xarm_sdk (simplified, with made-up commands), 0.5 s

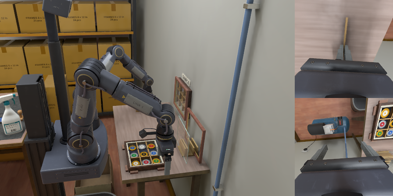R 399 -379 202, 0 0 -100, 0 100 0, 110. L 483 428 23, 0 0 -100, 5 100 0, 4. Base. Camera 179 -1153 876, 17 89 -43, 98 -18 1
right.set_servo_cartesian([399.1, -378.6, 202.2, -180.0, -0.1, 179.9])
right.set_gripper_position(850)
left.set_servo_cartesian([482.9, 428.2, 23.0, -180.0, -0.2, 177.1])
left.set_gripper_position(28)
base.move(0.0, 0.0, 0.0)

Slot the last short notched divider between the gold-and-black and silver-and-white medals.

right.set_servo_cartesian([399.1, -378.5, 202.3, -180.0, -0.1, 179.9])
left.set_servo_cartesian([476.5, 401.6, 77.0, -180.0, -0.1, 177.1])
left.set_gripper_position(0)
